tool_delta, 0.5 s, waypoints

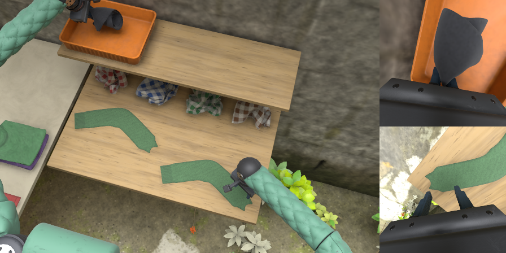R 216 1622 571, 1 100 0, -68 1 73, 56. L -357 1280 1147, 30 89 35, -17 41 -90, 9. Base. Camera 1705, 0 89 46, 100 -1 0

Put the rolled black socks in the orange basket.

R500500500 L497510509500500500497
